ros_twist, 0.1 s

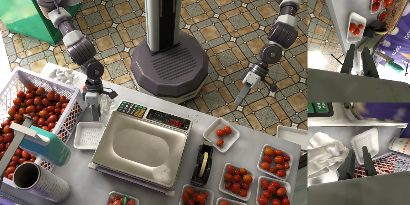R 485 -582 63, 49 -26 -83, 74 -38 56, 22. L 684 -57 115, 37 -69 -62, 23 -58 78, 22. Camera 994 -534 1156, -40 16 -90, 41 91 -2

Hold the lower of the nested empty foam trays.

right_twist: {linear: {x: 0.004, y: -0.009, z: -0.047}, angular: {x: 0.00, y: 0.00, z: 0.00}}
right_gripper: {position: 0.022}
left_twist: {linear: {x: 0.000, y: 0.000, z: 0.000}, angular: {x: 0.00, y: 0.00, z: 0.00}}
left_gripper: {position: 0.022}
